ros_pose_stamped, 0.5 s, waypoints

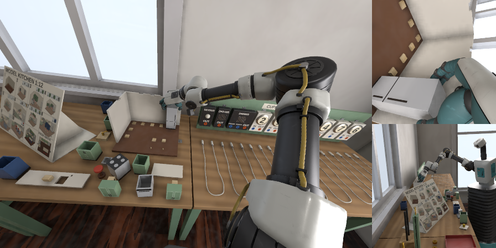R 591 -463 151, 40 -41 -82, 70 71 -1, 67, tips 15 5 125, 23 87 125, 7 87 125, -10 41 59, -22 40 54. Base. Head -45 30. Camera 146 -69 503, 51 -61 -61, -70 -71 13
pose: {position: {x: 0.5915, y: -0.4626, z: 0.1512}, orientation: {x: 0.361, y: 0.882, z: -0.119, w: 0.278}}
gripper: {position: 0.0671}
thumb: {thumb_x: 0.0154, thumb_y: 0.0052, thumb_z: 0.1247}
index: {index_x: 0.0232, index_y: 0.0873, index_z: 0.1255}
middle: {middle_x: 0.0066, middle_y: 0.0873, middle_z: 0.1254}
ring: {ring_x: -0.0099, ring_y: 0.0413, ring_z: 0.0594}
little: {little_x: -0.0220, little_y: 0.0405, little_z: 0.0540}
base: {forward: 0.0000, left: 0.0000, turn_left: 0.000}
head: {pan: -0.787, tilt: 0.523}

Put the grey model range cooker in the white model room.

pose: {position: {x: 0.5809, y: -0.4594, z: 0.2024}, orientation: {x: 0.361, y: 0.882, z: -0.119, w: 0.278}}
gripper: {position: 0.0663}
thumb: {thumb_x: 0.0154, thumb_y: 0.0062, thumb_z: 0.1247}
index: {index_x: 0.0232, index_y: 0.0879, index_z: 0.1254}
middle: {middle_x: 0.0066, middle_y: 0.0881, middle_z: 0.1254}
ring: {ring_x: -0.0099, ring_y: 0.0407, ring_z: 0.0654}
little: {little_x: -0.0208, little_y: 0.0394, little_z: 0.0592}
base: {forward: 0.0001, left: 0.0000, turn_left: 0.000}
